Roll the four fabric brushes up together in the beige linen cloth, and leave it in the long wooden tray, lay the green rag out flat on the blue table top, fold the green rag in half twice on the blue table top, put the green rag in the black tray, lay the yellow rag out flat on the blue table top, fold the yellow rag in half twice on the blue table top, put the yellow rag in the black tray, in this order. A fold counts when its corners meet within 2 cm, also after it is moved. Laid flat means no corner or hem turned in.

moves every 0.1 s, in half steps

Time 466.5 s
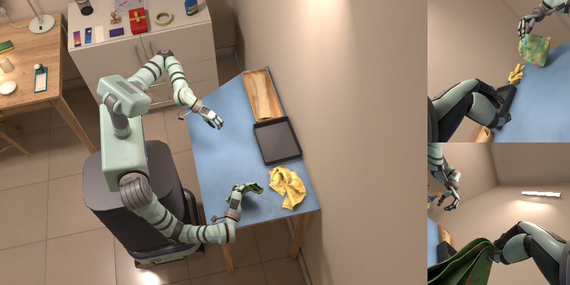C559 R500859413543551574511415552001t513529606i519543606m502542607e426900381 L472869494533593483417537542019t513477605i518444605m503445605e412844580

R510470549496510501500e513494504 L501498530501496498500
R511472552496510501500e515494507 L501498530500496500500
R513474552496508501500e523494522 L502496528500496500500
R516478551496508501500e524494518 L502498526500496500500
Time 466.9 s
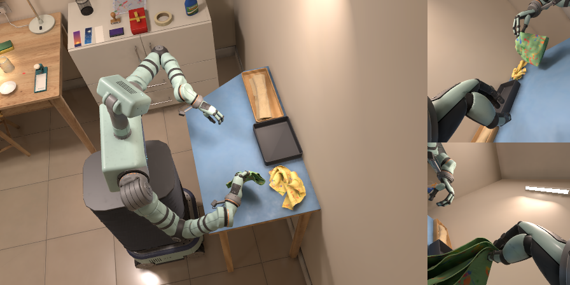C559 R503853424547555569516418555001t513529606i519543606m502541607e430898384 L473869501534593484416537539019t513477605i518444605m503445605e406841583

R519478554496510501500e524492512 L504498528500496500500
R521480555496510501500e526490518 L504498528500496500500
R521482555496510501500e527488515 L504498526500496500500
R521484555497510501500e527488513 L504498526500496500500
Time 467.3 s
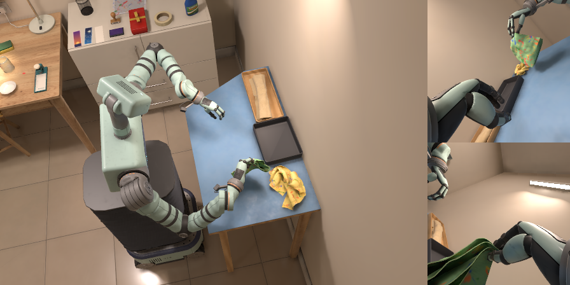C559 R508849437551558563521420556001t513529606i519543606m502541607e435896387 L474869507534593485415537537019t513477605i518444605m503445605e400837586

R523486553497508501500e528486511 L506498527500496500500
R523488553497508501500e528486519 L508500528501496498500
R523488553497508501500e524486524 L508500528501496498500
R521490553497508501500e526484518 L506500527500496500500
